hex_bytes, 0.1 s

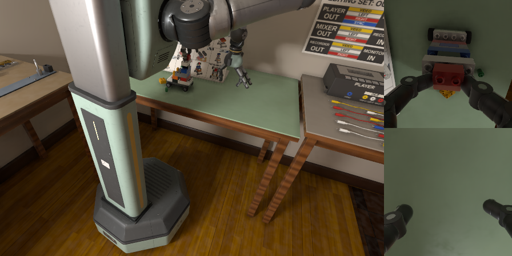R 226 483 1001, 0 100 0, 85 0 -53, 76, tips 0 -48 145, 23 103 129, 0 46 146, -23 103 129. L 0 379 1046, 1 100 2, -35 2 -94, 25, tips 0 22 144, 23 -86 142, 0 -21 146, -23 -82 144. Base. Camera 1299, 4 63 78, 100 -7 0

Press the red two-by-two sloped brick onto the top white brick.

800800800800800800650800800800800800800800800800800800800800802819800800800EBF800800800800800800800800800800800800800800800
